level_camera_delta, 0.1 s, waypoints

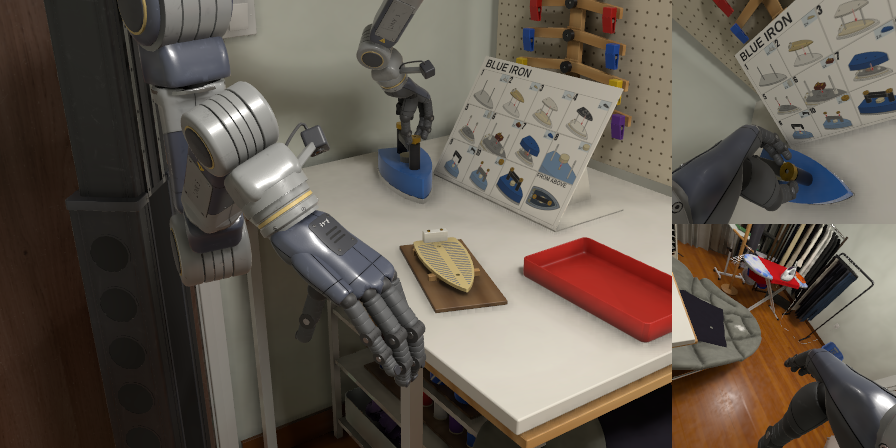R 4 401 617, 0 100 0, 88 0 -48, 96, tips 15 -12 123, 21 106 124, 4 106 125, -13 107 122, -28 104 102. L 148 492 1557, 0 100 0, -64 0 -77, 30, tips 15 -24 124, 24 -69 125, 6 -69 125, -10 -40 62, -22 -41 56. Base. Camera 1441, -2 41 91, 100 4 0

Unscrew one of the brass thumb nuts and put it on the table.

R500500500499499500500 L501500500500572499501t499500500i500499500m500501500r500500503l501501502 B500500500
